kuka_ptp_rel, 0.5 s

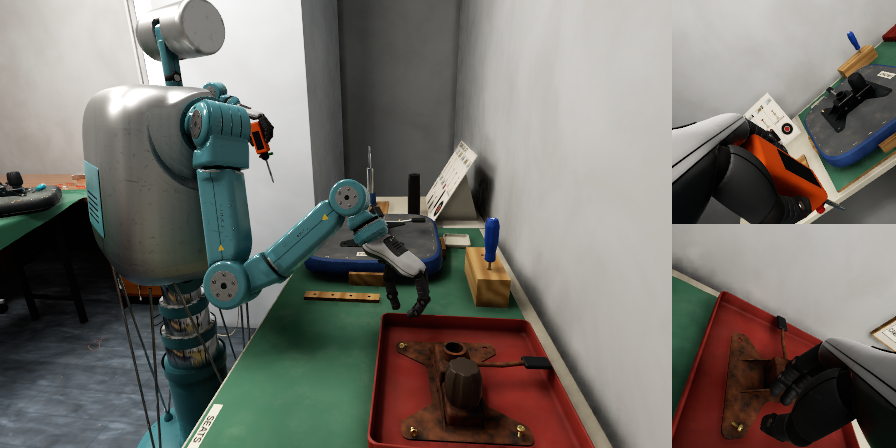R joints -6 12 53 131 -1 -99 33, 232 -570 113, 1 0 -100, 18 -98 0, 21, tips 15 29 125, 24 65 126, 7 65 125. L joints 40 61 -1 131 88 -83 4, 416 252 347, 15 -15 -98, -69 69 -21, 36, tips 16 -22 124, 21 -73 126, 5 -74 125. Torso joints 299. Base. Camera -257 -992 492, 59 74 -32, 77 -64 -5

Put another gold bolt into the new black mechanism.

R: PTP_REL {A1 -4.48, A2 0.29, A3 -2.00, A4 -3.83, A5 1.36, A6 5.68, A7 4.57}
R: GRIP(20.9)
L: PTP_REL {A1 0.12, A2 0.00, A3 -0.06, A4 0.01, A5 0.01, A6 -0.03, A7 0.06}
L: GRIP(21.1)
